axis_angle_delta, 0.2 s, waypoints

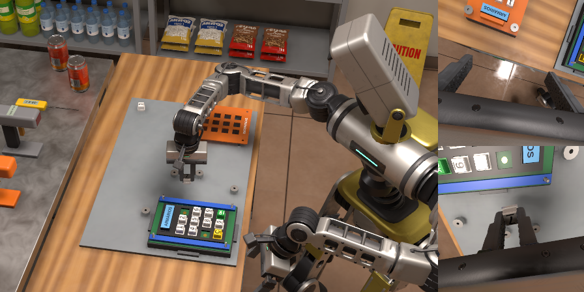R 417 -362 114, 0 0 -100, 79 -61 0, 19. L 540 64 234, 33 -27 -90, -64 -77 0, 110. Base. Camera 1146 654 1472, -45 -55 -70, -79 61 3

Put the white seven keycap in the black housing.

right position: 1.4 4.6 0.0; rotation: 0.01 -0.01 1.00 25.2; gripper: 0.0
left position: 0.0 0.0 0.0
base: 0.0 0.0 0.0
